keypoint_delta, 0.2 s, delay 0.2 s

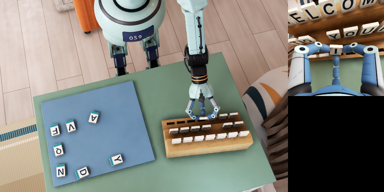R 232 1221 454, 16 70 -69, -79 51 34, 30, tips 0 -25 133, 21 14 133, -15 9 130. Base. Camera 1291, 0 91 41, 100 0 0

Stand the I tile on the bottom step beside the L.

R500504498488508505512492494t500505498i495493497m500500500 B500500500
